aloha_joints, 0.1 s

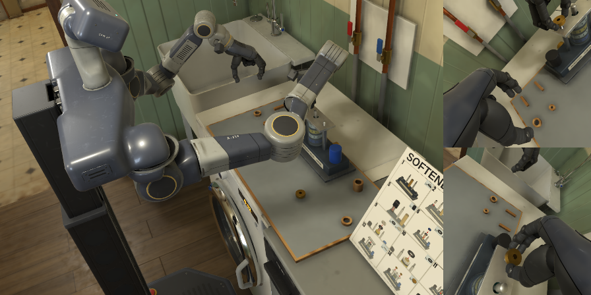R joints 2 89 -74 35 106 -76 -55, 615 52 1037, 0 0 -100, 7 100 0, 22, tips 14 28 124, 24 65 126, 6 65 125, -10 43 56, -22 41 51. L joints 53 63 -49 105 56 -97 13, 505 253 1065, 0 0 -100, -97 26 0, 60, tips 15 -9 124, 24 -84 125, 7 -85 126, -10 -40 66, -21 -40 59. Torso joints 590. Base. Camera 44 -940 1839, 20 74 -64, 92 -37 -15
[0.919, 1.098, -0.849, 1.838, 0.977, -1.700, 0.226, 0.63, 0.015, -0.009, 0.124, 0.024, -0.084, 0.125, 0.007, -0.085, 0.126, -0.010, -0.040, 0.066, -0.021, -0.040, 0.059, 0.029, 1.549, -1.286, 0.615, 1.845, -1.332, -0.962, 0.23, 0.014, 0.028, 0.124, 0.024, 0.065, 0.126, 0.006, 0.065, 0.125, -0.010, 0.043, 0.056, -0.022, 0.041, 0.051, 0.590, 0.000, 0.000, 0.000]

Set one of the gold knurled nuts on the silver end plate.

[0.919, 1.098, -0.849, 1.839, 0.977, -1.701, 0.226, 0.63, 0.015, -0.009, 0.124, 0.024, -0.084, 0.125, 0.007, -0.084, 0.126, -0.010, -0.041, 0.065, -0.022, -0.040, 0.059, 0.033, 1.538, -1.287, 0.624, 1.839, -1.323, -0.964, 0.08, 0.015, 0.038, 0.121, 0.023, 0.058, 0.124, 0.006, 0.060, 0.123, -0.011, 0.042, 0.056, -0.021, 0.041, 0.051, 0.590, 0.000, 0.000, 0.000]
